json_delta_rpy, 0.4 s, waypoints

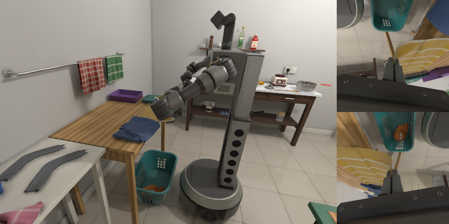R 363 -159 160, 32 47 -82, -93 2 -36, 2. L 368 59 160, 30 -48 -83, 94 -1 35, 2. Base. Camera 177 1171 714, 18 -89 -42, -98 -21 2

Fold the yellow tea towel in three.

{"right": {"position": {"x": 3.3, "y": -0.9, "z": 22.9}, "rotation": {"roll": 0.0, "pitch": 9.5, "yaw": -0.1}, "grip": 0.00}, "left": {"position": {"x": 3.7, "y": 0.3, "z": 23.0}, "rotation": {"roll": 0.6, "pitch": 9.3, "yaw": 0.0}, "grip": 0.00}}
